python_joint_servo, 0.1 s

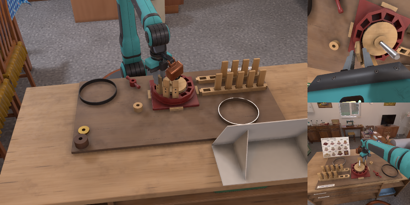R joints -19 -8 111 0 77 -17, 539 161 134, 0 0 -100, -58 82 0, 24. Camera 1721 183 1049, -75 -3 -66, 0 100 -4
arm.servo_j([-0.327, -0.148, 1.940, -0.004, 1.347, -0.289])
arm.gripper.move(0.024)

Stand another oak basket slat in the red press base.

arm.servo_j([-0.327, -0.153, 1.899, -0.005, 1.393, -0.289])
